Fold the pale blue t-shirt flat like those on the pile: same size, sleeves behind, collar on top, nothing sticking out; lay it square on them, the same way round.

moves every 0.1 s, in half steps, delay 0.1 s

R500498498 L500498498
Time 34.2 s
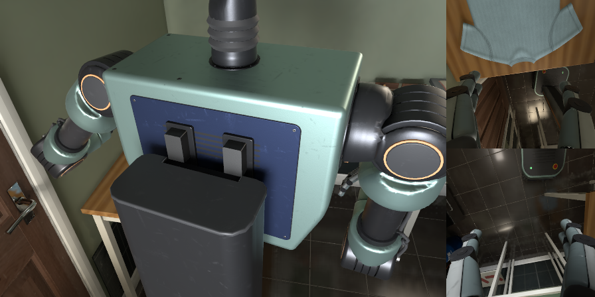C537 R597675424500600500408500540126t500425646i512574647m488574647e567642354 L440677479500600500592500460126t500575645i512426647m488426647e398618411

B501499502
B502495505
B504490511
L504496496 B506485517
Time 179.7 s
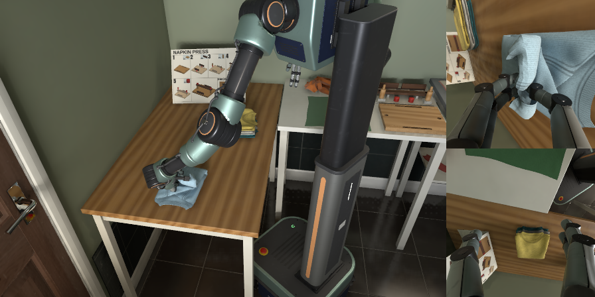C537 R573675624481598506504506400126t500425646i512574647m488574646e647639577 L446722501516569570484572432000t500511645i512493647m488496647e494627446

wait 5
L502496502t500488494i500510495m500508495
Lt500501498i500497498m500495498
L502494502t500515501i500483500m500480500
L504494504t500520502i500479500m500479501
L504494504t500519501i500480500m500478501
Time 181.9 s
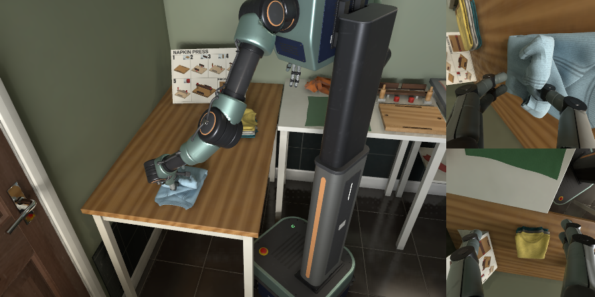C537 R573675624481598506504506400126t500425646i512574647m488574646e647639577 L447719504516570570484572432044t500531645i512470646m488470646e494626444

hold
hold
L501498494t500509500i500491500m500491500
L499496488t500517500i500483500m500483500
L498496482t500523500i500476500m500477500
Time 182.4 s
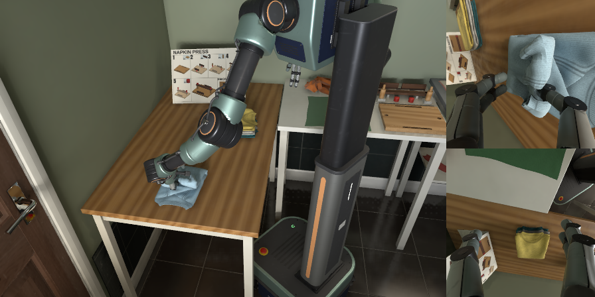C537 R573675624481598506504506400126t500425646i512574647m488574646e647639577 L447719504516569570484572432047t500533645i512469646m488468646e494626443

L498496482i500482500
L500496482t500510500
L500494482
L500494484
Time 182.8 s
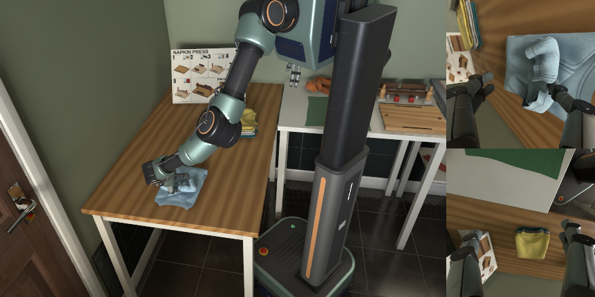C537 R573675624481598506504506400126t500425646i512574647m488574646e647639577 L446718501516569570484572432091t500555645i512446647m488447647e494624442

L499494488498500500500
L499492492490500501500
L499488494479500504500
L500484496471500507500
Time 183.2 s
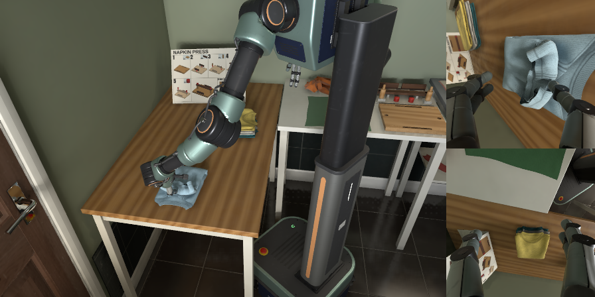C537 R573675624481598506504506400126t500425646i512574647m488574646e647639577 L446717498516571568484570430093t500556646i512445647m488446646e493622440

L502484496469500507500
L502484498471500507500
L502486500471500507500
L502488500471500507500
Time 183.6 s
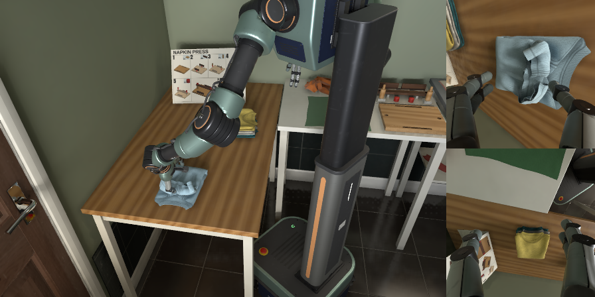C537 R573675624481598506504506400126t500425646i512574647m488574646e647639577 L446715497512584552481554418093t500556646i512445647m488446646e492616434

L502492502471500507500
L502494502473500505500
L504496504475500505500
L502496504475500505500
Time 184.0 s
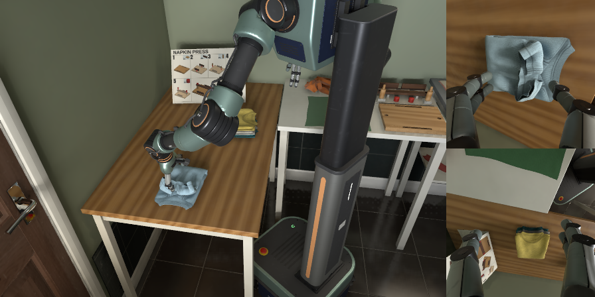C537 R573675624481598506504506400126t500425646i512574647m488574646e647639577 L446713497508594534479535409093t500556646i512445647m488446646e492615434

L503498506475500505500
L503498506477500506500
L503498508477500508500
L501496506479500506500
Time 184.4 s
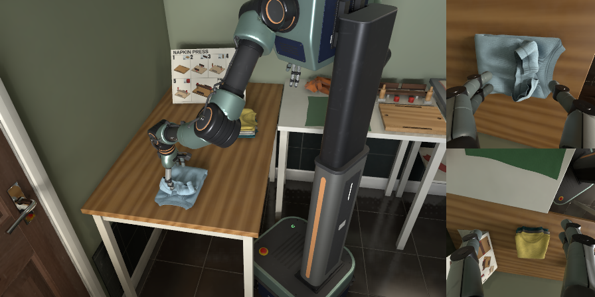C537 R573675624481598506504506400126t500425646i512574647m488574646e647639577 L446713497505598518478518404093t500556646i512445647m488446646e493620437

L503496508479500506500
L503498508479500504500
L503500508481500504500
L503498508483500504500
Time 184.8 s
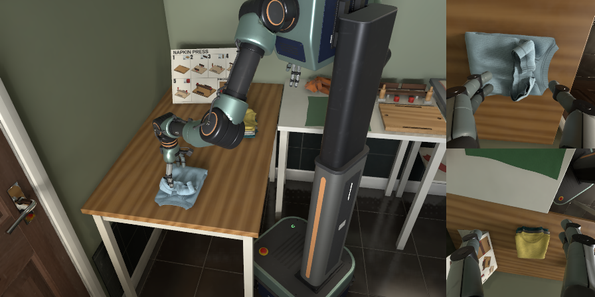C537 R573675624481598506504506400126t500425646i512574647m488574646e647639577 L446713499501600503477503403093t500556646i512445647m488446646e496626443

L503498506485500504500
hold
hold
hold
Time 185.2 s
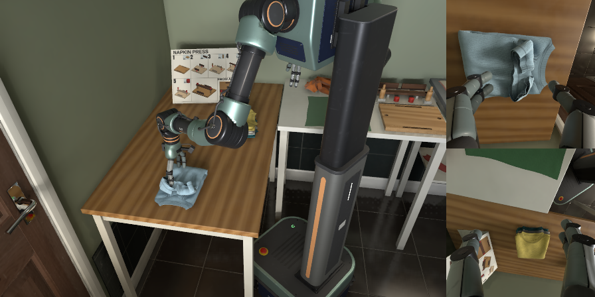C537 R573675624481598506504506400126t500425646i512574647m488574646e647639577 L446713500499600493478493403093t500556646i512445647m488446646e498631448

hold
L500498500
hold
hold
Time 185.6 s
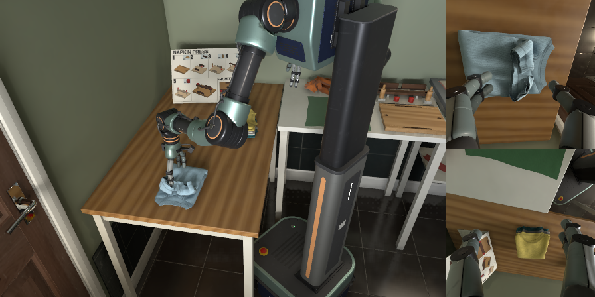C537 R573675624481598506504506400126t500425646i512574647m488574646e647639577 L446713500499600493478493403093t500556646i512445647m488446646e498631448

L502498498
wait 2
L502498502500508500500t500496500i500504500m500503500
L502498504500516500500t500494500i500502500
L503498506502520498500t500497500i500503500
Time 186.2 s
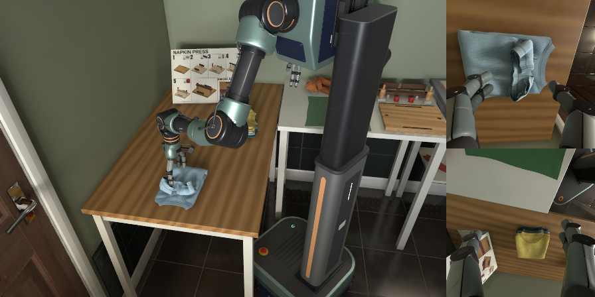C537 R573675624481598506504506400126t500425646i512574647m488574646e647639577 L446713500499600493476493403092t500555646i512446647m488446646e498631449

L503498506502522498500t500497500i500502500m500503500
L503500508502524498500t500493500i500506500m500506500
L503500508502526498500t500501500i500501500m500501500
L503500508502526498500m500499500
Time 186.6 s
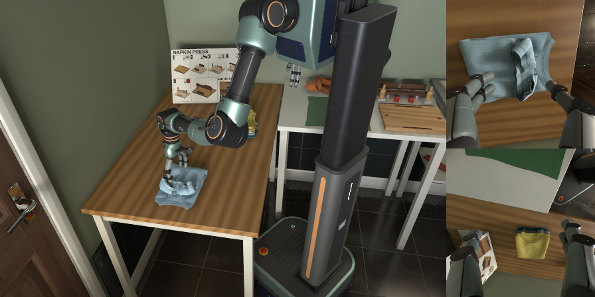C537 R573675624481598506504506400126t500425646i512574647m488574646e647639577 L446713502499600495461495408083t500550646i512450647m488450646e499631449

L503500508504528500500t500504500
L503500508504530500500
L503500508502530498500
L503500508502530498500
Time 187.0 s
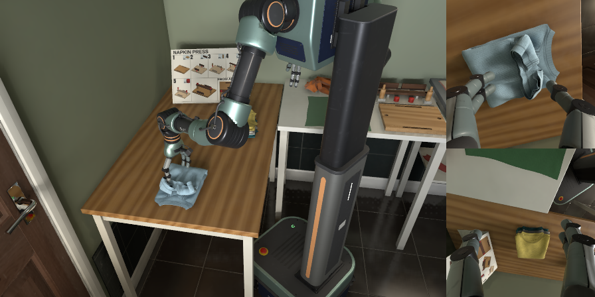C537 R573675624481598506504506400126t500425646i512574647m488574646e647639577 L446714504498600497443497418085t500552646i512450647m488450646e499632450

L503500508502530498500
L503500508502530498500
L503500510502532498500
L503502510502532500500
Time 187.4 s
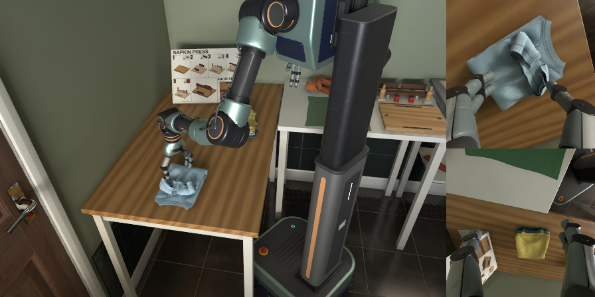C537 R573675624481598506504506400126t500425646i512574647m488574646e647639577 L447714506500600499427499432085t500552646i512450647m488449646e499633451

L505502509502532502500
L505504511500530502500
L505504511500530502500
L503506512500530504500
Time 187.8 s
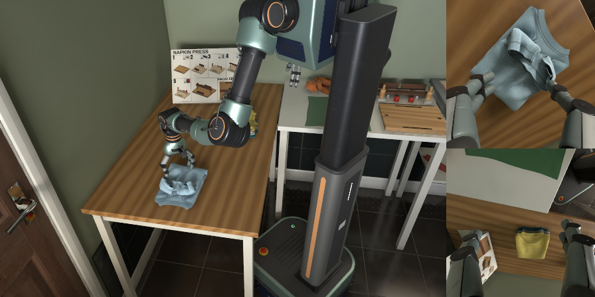C537 R573675624481598506504506400126t500425646i512574647m488574646e647639577 L447715508499600500412499452085t500552646i512450647m488449646e501635454

L503506510500530504500
L503506510500530504500
L503506508498530504500
L505508507498528502500
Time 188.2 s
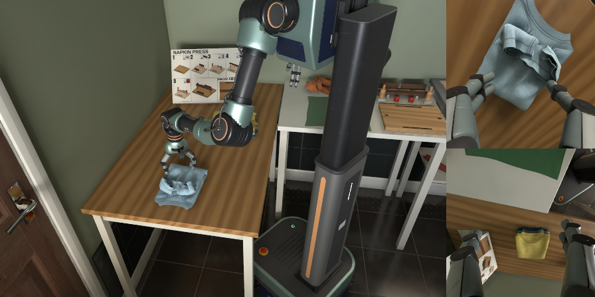C537 R573675624481598506504506400126t500425646i512574647m488574646e647639577 L447717511496600500404496473085t500552646i512450647m488449646e503636456

L503510506500528502500
L502510504500528502500
L502510500500524502500
L502510498500516502500
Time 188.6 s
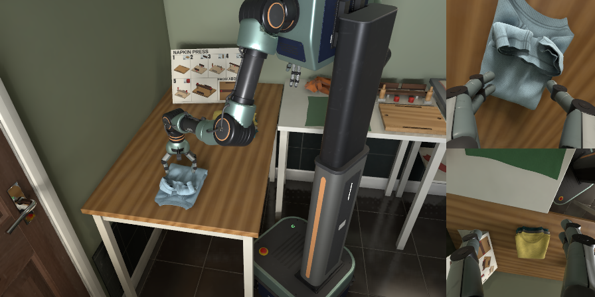C537 R573675624481598506504506400126t500425646i512574647m488574646e647639577 L448719512495600500401495490085t500552646i512450647m488449646e504637458

L502512498500510502500
L502512498500506502500
L502512498500506500500
L502512498500506500500
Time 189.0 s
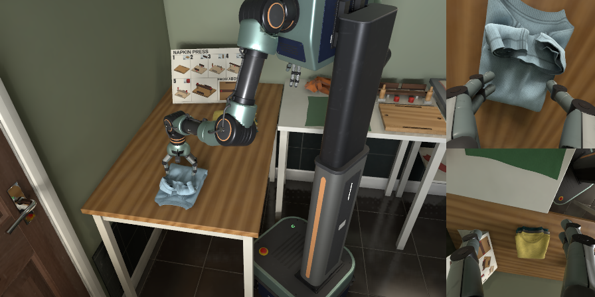C537 R573675624481598506504506400126t500425646i512574647m488574646e647639577 L448721512494600500400494499085t500552646i512450647m488449646e505638459

L500512498500506500500
L500512498500506500500
L500512498
L500512496500504500500
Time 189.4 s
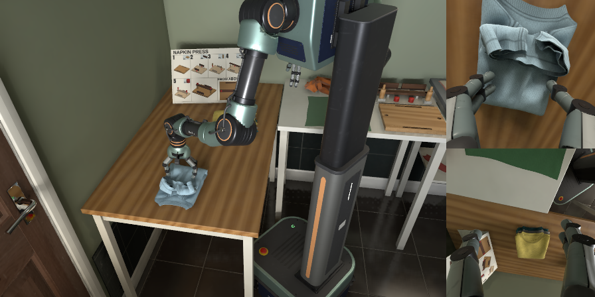C537 R573675624481598506504506400126t500425646i512574647m488574646e647639577 L448724512494600500400494503085t500552646i512450647m488449646e505639460

L501510494502504500500
L501506492
L500504486
L498500484
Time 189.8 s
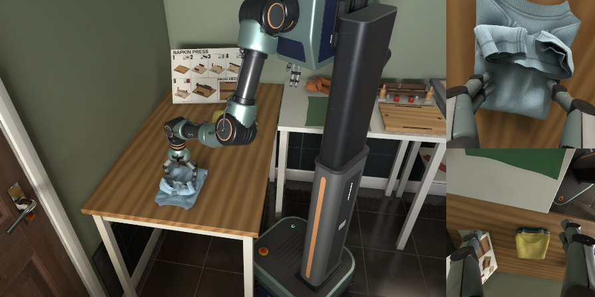C537 R573675624481598506504506400126t500425646i512574647m488574646e647639577 L448727511495600501400495506085t500552646i512450647m488449646e505639460

L498500484
L498498484
L498498484
L498494484
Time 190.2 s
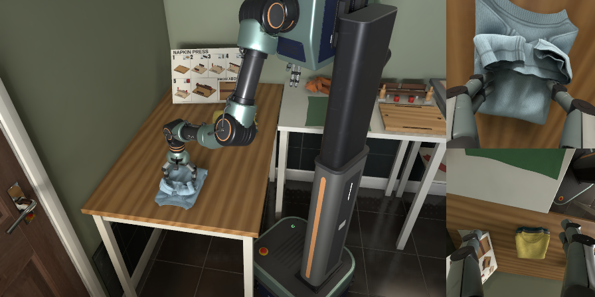C537 R573675624481598506504506400126t500425646i512574647m488574646e647639577 L447727508495600501400495506085t500552646i512450647m488449646e504638458

L500492482
L500490482
L498490482
L498488484
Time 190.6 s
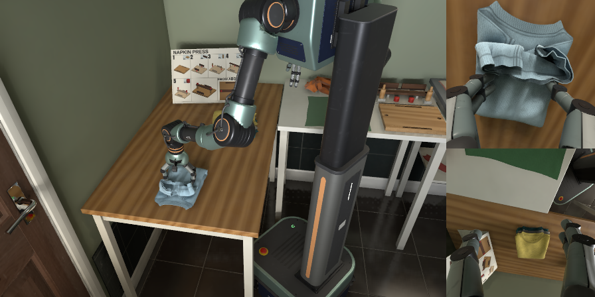C537 R573675624481598506504506400126t500425646i512574647m488574646e647639577 L446726504494600501400494506085t500552646i512450647m488449646e503636455

L498484486
L498482486
L500484484
L500486482
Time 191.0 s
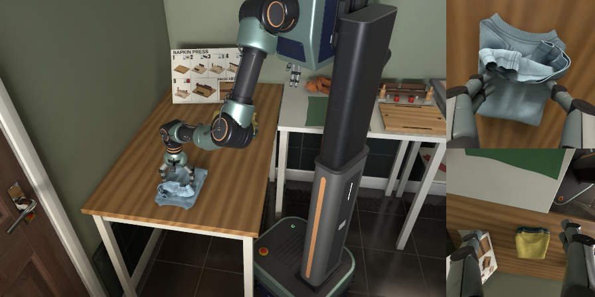C537 R573675624481598506504506400126t500425646i512574647m488574646e647639577 L445723501494600501400494506085t500552646i512450647m488449646e502634451

L498486484
L496486481
L496488479
L498492480
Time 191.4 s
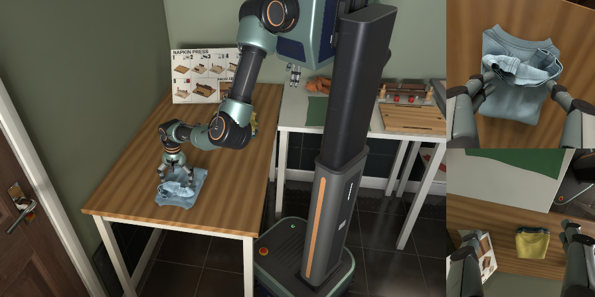C537 R573675624481598506504506400126t500425646i512574647m488574646e647639577 L445721498494600501400494506085t500552646i512450647m488449646e500630446

L498494480
L498496480
L496498477
L496500477
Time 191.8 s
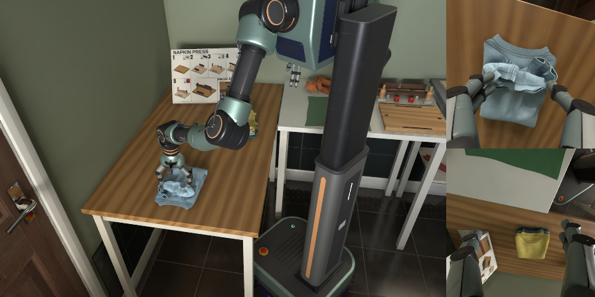C537 R573675624481598506504506400126t500425646i512574647m488574646e647639577 L444719494495600501400494506085t500552646i512450647m488449646e499627443

L498502480
L500500486
hold
hold
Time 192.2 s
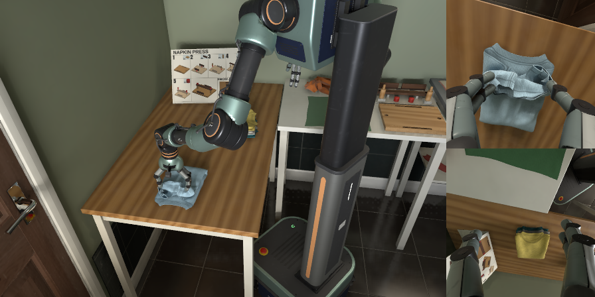C537 R573675624481598506504506400126t500425646i512574647m488574646e647639577 L443720490495600501400495506085t500552646i512450647m488449646e498625441

hold
hold
hold
L502498502
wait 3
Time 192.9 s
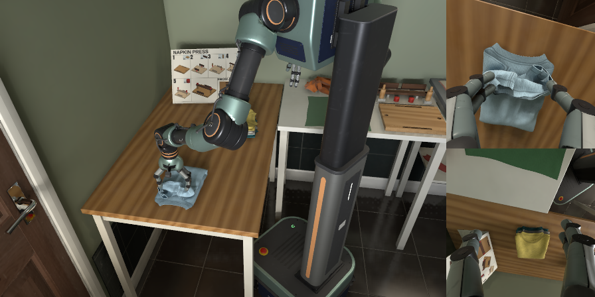C537 R573675624481598506504506400126t500425646i512574647m488574646e647639577 L443720490495600501400495506085t500552646i512450647m488449646e498625441

L502492498500494502500
L504486498500488504500
L506482499500482504500
L508480499500480504500
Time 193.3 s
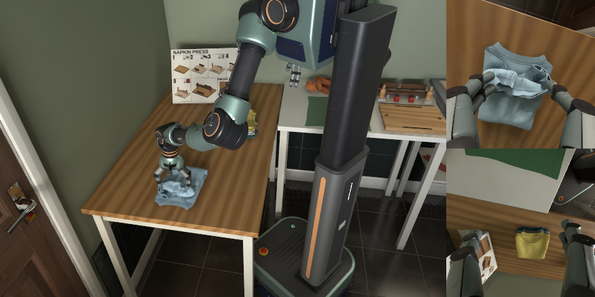C537 R573675624481598506504506400126t500425646i512574647m488574646e647639577 L444718490493600500400493500085t500552646i512450647m488449646e498625440

L506480501498480504500
L506482501498480504500
L506484503500478504500
L508486501500478504500
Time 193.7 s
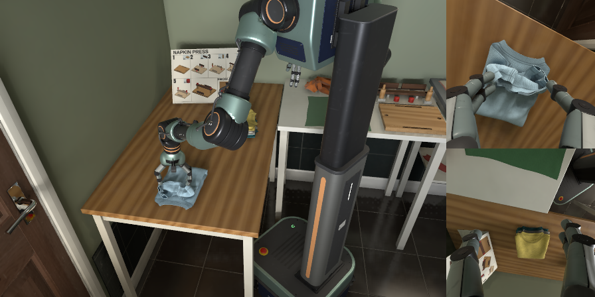C537 R573675624481598506504506400126t500425646i512574647m488574646e647639577 L445715490490600498402490486085t500552646i512450647m488449646e498623438

L508488503500476504500
L508492503500474504500
L506496505500472504500
L507498507498470504500
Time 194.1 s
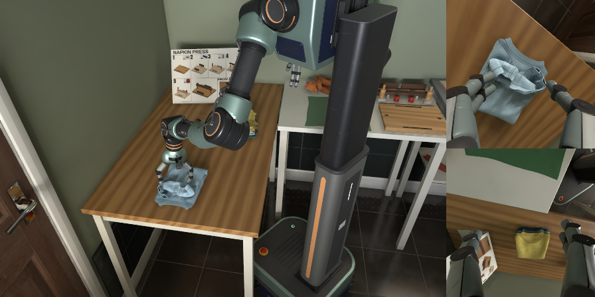C537 R573675624481598506504506400126t500425646i512574647m488574646e647639577 L446713491488599496406487469085t500552646i512450647m488449646e499623437

L507500509497468506500
L509500511497466506500
L509500513498468504500
L508500515498468504500
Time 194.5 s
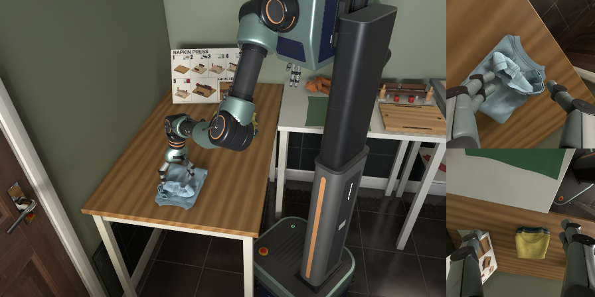C537 R573675624481598506504506400126t500425646i512574647m488574646e647639577 L447713493486599491416484448085t500552646i512450647m488449646e502626440

L508502515498466504500
L509502513496466504500
L507502511496466504500
L507502509498466504500
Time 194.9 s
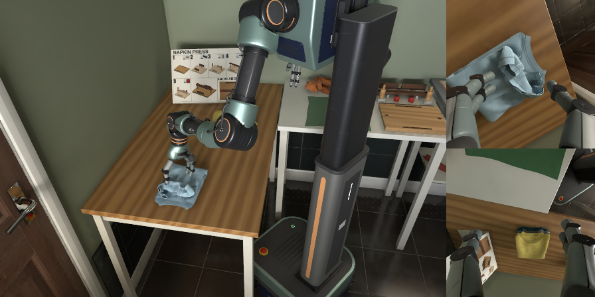C537 R573675624481598506504506400126t500425646i512574647m488574646e647639577 L448714496487598486431480430085t500552646i512450647m488449646e504631445

L507506509498468504500
L509508507498472504500
L510512505498472502500
L510516503498474502500
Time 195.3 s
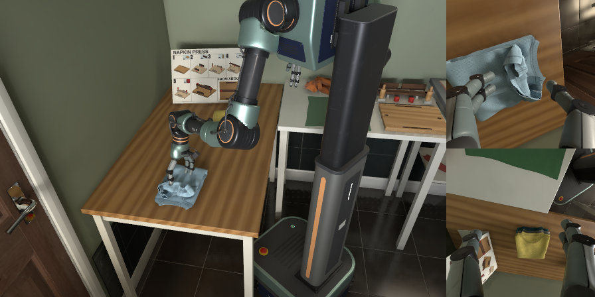C537 R573675624481598506504506400126t500425646i512574647m488574646e647639577 L450715497488597481448478417085t500552646i512450647m488449646e507635451

L508518503498474502500
L508518503498474502500
L504516500498478502500
L506518499498482500500
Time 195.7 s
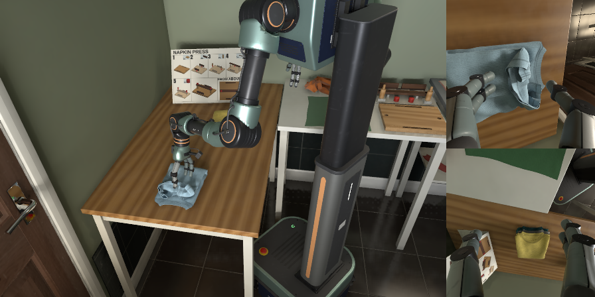C537 R573675624481598506504506400126t500425646i512574647m488574646e647639577 L451720498491597477466476409085t500552646i512450647m488449646e508638456

L504516496500488500500
L503514494500490500500
L503514492500492500500
L503514492500492500500
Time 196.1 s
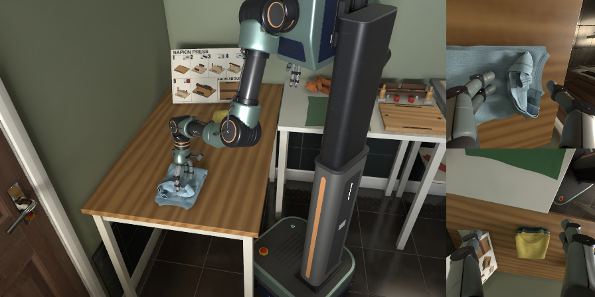C537 R573675624481598506504506400126t500425646i512574647m488574646e647639577 L452723497493597476473475407085t500552646i512450647m488449646e508639458

L501514492500494500500
L501512492500494500500
L499506490
L499502488
